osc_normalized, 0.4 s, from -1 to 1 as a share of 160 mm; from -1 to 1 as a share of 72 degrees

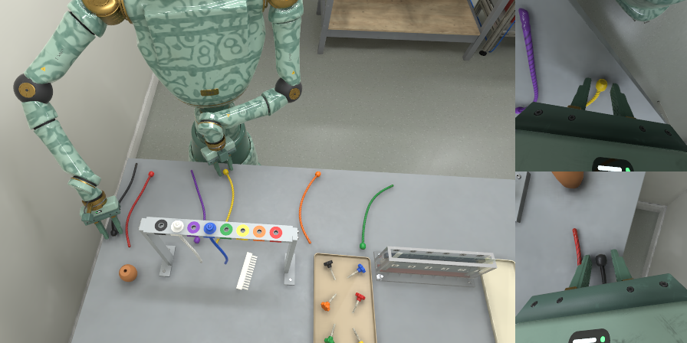R 486 -378 15, 47 13 -87, 25 -97 0, 36. L 298 15 22, 27 12 -96, -42 91 -1, 36. Base. Camera 960 49 1109, -51 7 -86, 14 99 0

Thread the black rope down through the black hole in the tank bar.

[0.000, 0.000, 0.000, 0.000, 0.000, 0.000, 0.34, 0.000, -0.004, -0.035, 0.000, 0.000, 0.000, 0.34, 0.000, 0.000, 0.000]
